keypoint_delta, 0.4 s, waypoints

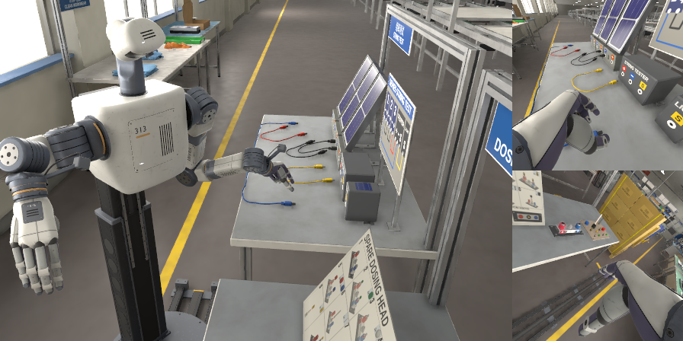R -393 537 645, 0 100 0, 41 0 -91, 96, tips 15 -12 123, 21 106 124, 4 106 125, -13 107 122, -28 104 102. L 134 761 1385, 61 79 -6, -11 0 -99, 26, tips 15 -19 124, 15 -75 126, 6 -43 74, -10 -40 66, -21 -39 59. Base. Camera 863, 0 45 89, 100 0 0

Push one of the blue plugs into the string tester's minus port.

R500500500 L456545508499501496500501505t499500501i500500500m500500500r500500500l500500500 B500500500
